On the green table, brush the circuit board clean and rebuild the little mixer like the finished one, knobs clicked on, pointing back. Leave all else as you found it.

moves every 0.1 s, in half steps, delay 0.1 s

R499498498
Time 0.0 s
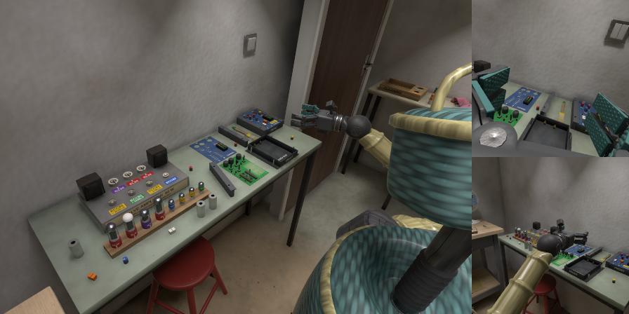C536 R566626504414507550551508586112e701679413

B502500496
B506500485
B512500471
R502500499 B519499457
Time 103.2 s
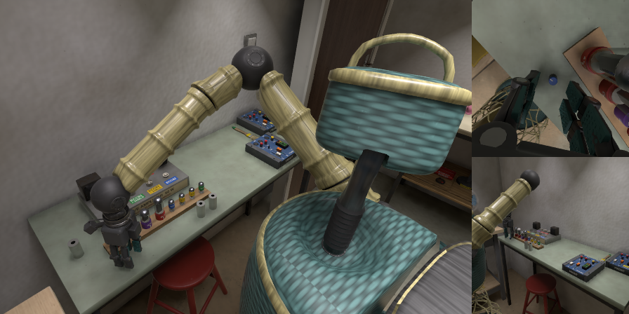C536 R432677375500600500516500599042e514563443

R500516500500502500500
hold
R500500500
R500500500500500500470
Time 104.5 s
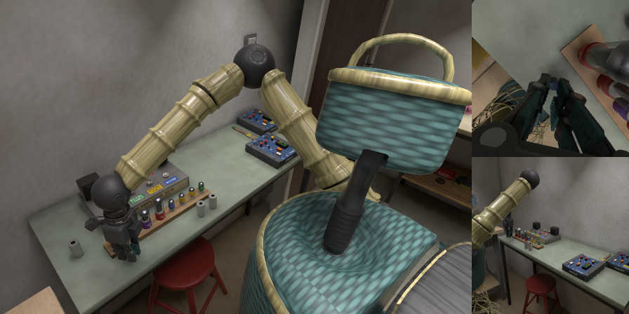C536 R433673376500600500519500598012e515561443

R549440564500522500500
R562464576499528498500
R568484584499532498500
R569496586501532497500
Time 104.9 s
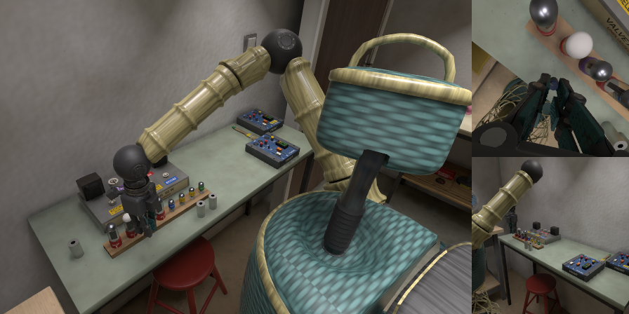C536 R445662391500600499537501593012e533553450

R568500584501532497500
R568502584502532499500
R569502586502532499500
R571502585502532499500
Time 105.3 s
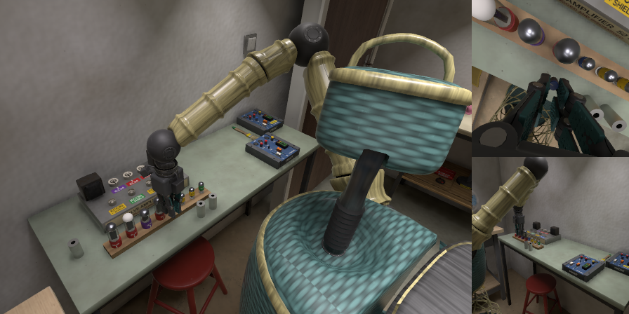C536 R460662409500600500558501581012e552549458

R569500586501532497500
R569502586501532497500
R569502586502532499500
R571500585502532499500
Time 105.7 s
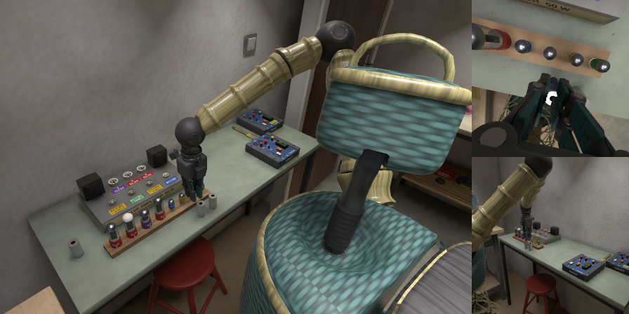C536 R475662428500600499576500565012e572548463

R571500585502532499500
R569502586501532497500
R567502587501532497500
R567500587502532499500
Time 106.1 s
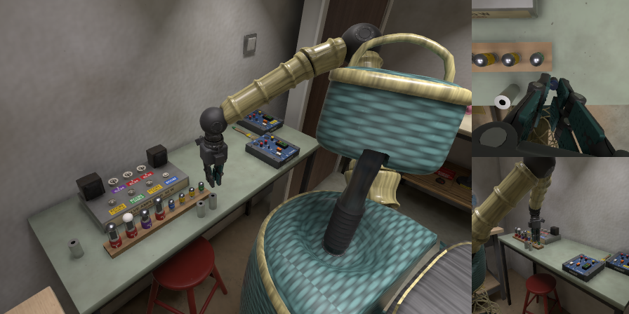C536 R490663446500600499589500545012e593549466

R569500586502534499500
R569500586502532499500
R569500588501532497500
R569500588501532497500
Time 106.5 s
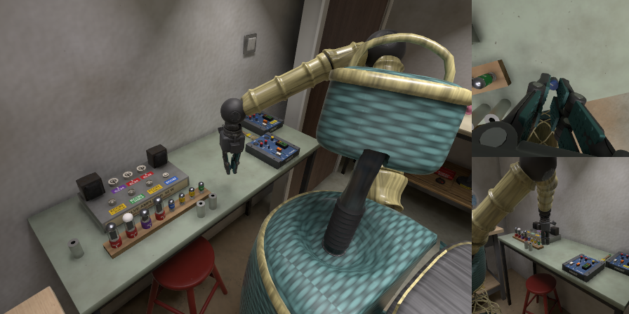C536 R505663465500600499598500522012e611553467

R569500586502532499500
R569500586502532499500
R569500588501532497500
R567500587501532497500
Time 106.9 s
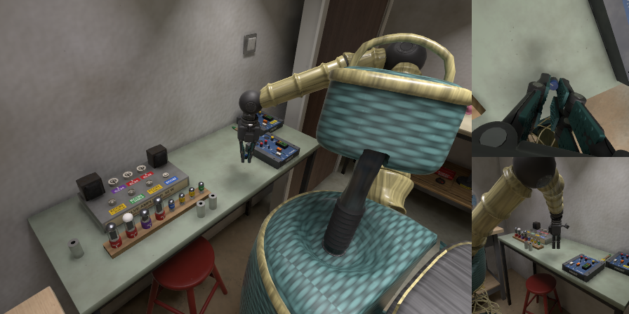C536 R520663483499600499600501498012e628558467

R568500589504534498500
R569500586504532498500
R566500585501530497500
R563500582501530497500
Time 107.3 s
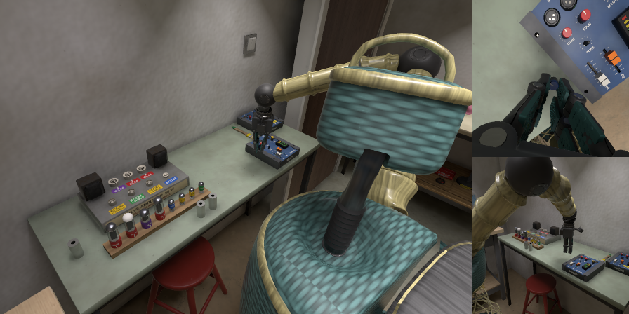C536 R535663502500600499597500474012e640562465

R549508564502524499500
R532514541502516499500
R515512520
hold
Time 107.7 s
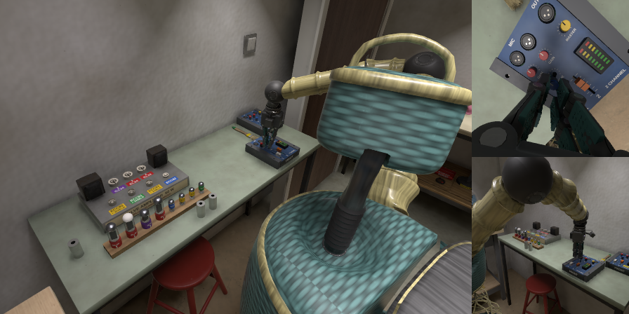C536 R545666514500600499591500459012e646566465

hold
hold
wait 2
R500506500
R500514500498502501500
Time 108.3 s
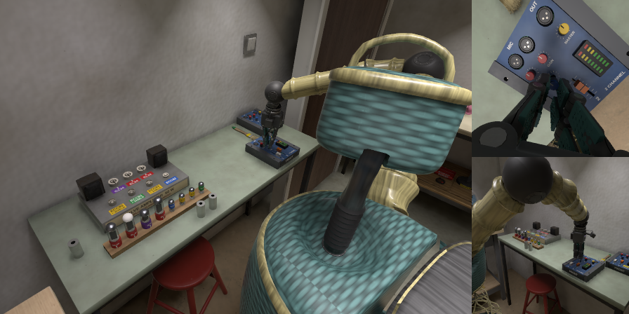C536 R545666514500600500591500459012e646566465

R500518500
R500516500
R500514500
R500514500
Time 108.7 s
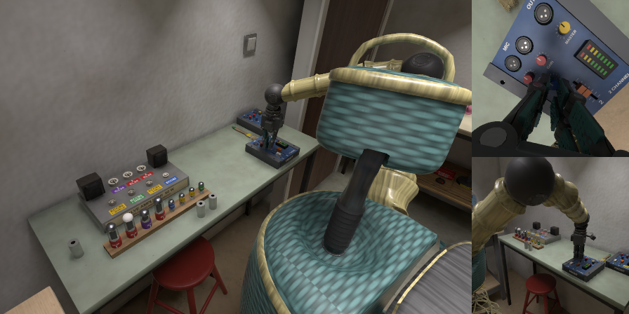C536 R545670514500600499591500458012e645567466

R500514500
R498514501
R498520501
R498524501
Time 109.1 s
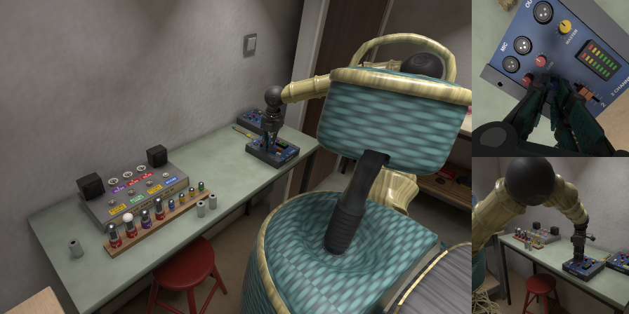C536 R545671514500600500591500458012e645568467

hold
hold
R500512500
R500502500498500501510
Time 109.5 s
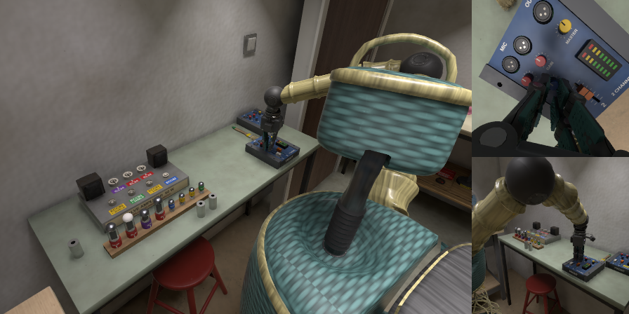C536 R545671514501600500591499458012e644567467

R500500500
hold
hold
R499492498500498500505
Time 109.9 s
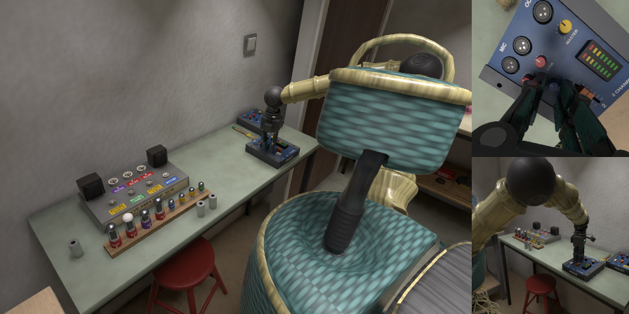C536 R545671514500600499591499458023e645568467

R499470498500496500500
R504444498504490498540
R515422500517468495540
R526410500529442492540
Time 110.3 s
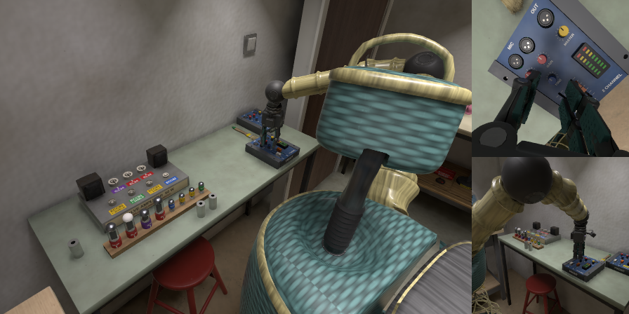C536 R546663515501600502594500465051e646566465

R530410498534432494540e574506454
R529418501534434499538e587532459
R523436503529446501500e587564481
R516454502520462502500e572584502
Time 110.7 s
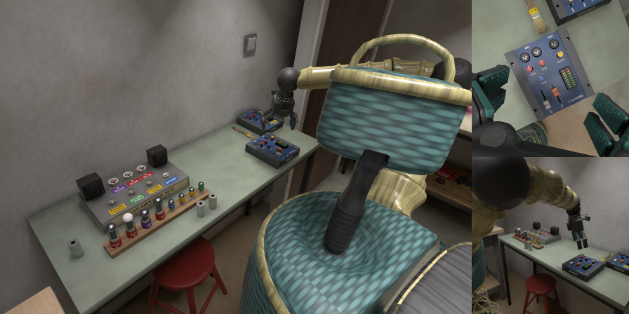C536 R552645515496596527599501513112e661567455

R507478501511480500500e540558507
hold
R497500497500500500500
hold
